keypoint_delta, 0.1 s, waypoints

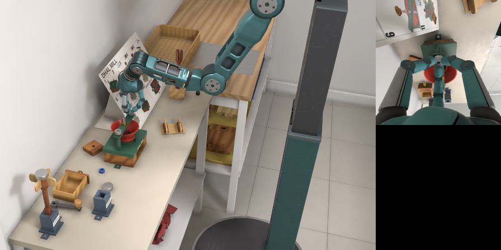R -184 1060 1576, -1 100 0, 65 0 -76, 14, tips 0 -16 152, 13 8 152, -13 8 153. Base. Camera 1229, 2 58 81, 100 -4 0

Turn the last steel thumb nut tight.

R499507499525500504476500497t500500500i499500502m500500499 B500500500
